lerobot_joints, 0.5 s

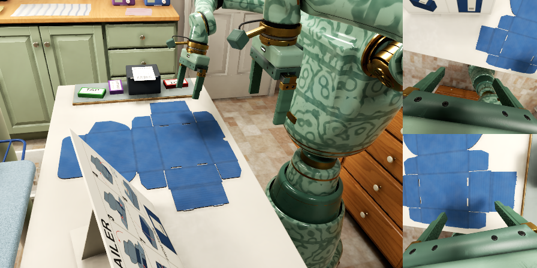R joints 95 46 -94 119 100 -84 87, 467 -140 114, 24 20 -95, 23 -96 -14, 110. L joints 145 57 -118 111 156 -115 87, 413 290 303, 0 0 -100, 0 -100 0, 110. Torso joints 326. Base. Camera 691 795 606, -24 -79 -57, -97 25 6
{"right_j1.pos": 95.4, "right_j2.pos": 46.1, "right_j3.pos": -93.9, "right_j4.pos": 118.6, "right_j5.pos": 100.1, "right_j6.pos": -84.2, "right_j7.pos": 86.9, "right_grip.pos": 100, "left_j1.pos": 145.4, "left_j2.pos": 56.8, "left_j3.pos": -118.4, "left_j4.pos": 111.3, "left_j5.pos": 155.8, "left_j6.pos": -115.0, "left_j7.pos": 87.1, "left_grip.pos": 100, "t1.pos": 326.1, "forward.pos": 0.0, "left.pos": 0.0, "turn_left.pos": 0.0}

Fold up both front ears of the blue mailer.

{"right_j1.pos": 93.3, "right_j2.pos": 46.4, "right_j3.pos": -93.7, "right_j4.pos": 119.4, "right_j5.pos": 114.1, "right_j6.pos": -97.9, "right_j7.pos": 102.7, "right_grip.pos": 100, "left_j1.pos": 145.4, "left_j2.pos": 56.8, "left_j3.pos": -118.4, "left_j4.pos": 111.3, "left_j5.pos": 155.8, "left_j6.pos": -115.0, "left_j7.pos": 87.0, "left_grip.pos": 100, "t1.pos": 325.8, "forward.pos": 0.0, "left.pos": 0.0, "turn_left.pos": 0.0}
